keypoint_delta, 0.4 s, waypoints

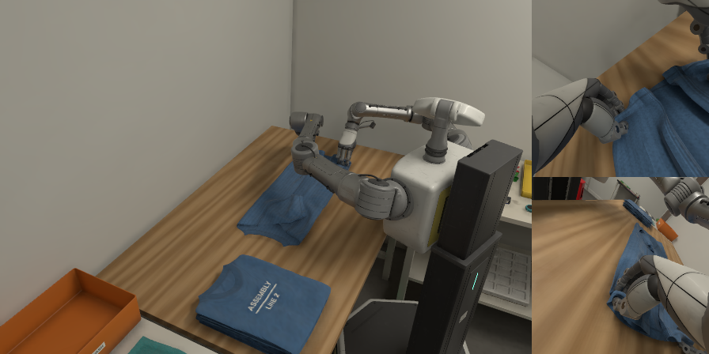R 368 1058 1794, -3 100 -4, -47 -5 -88, 11, tips 17 41 132, 24 66 134, 6 70 133, -11 68 131. L 195 1058 1879, -2 100 -4, -41 -5 -91, 13, tips 17 -40 131, 24 -68 134, 7 -70 134, -11 -68 132. Base. Camera 1073, 0 54 84, 100 1 0

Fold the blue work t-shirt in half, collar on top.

R500504498495499490505501510t500510497i500494499m500496500r500497500 L499504497503500510493500486t500490497i499509498m500506499r500504499 B500500500
